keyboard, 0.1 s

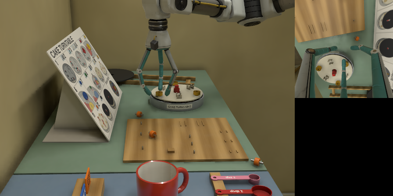R 34 375 1079, 1 100 0, -77 1 64, 53, tips 0 -33 199, 29 16 199, -29 16 199. Base. Camera 459, 0 35 94, 100 1 0

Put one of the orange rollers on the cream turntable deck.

> a14 f10 s8 q1 x1
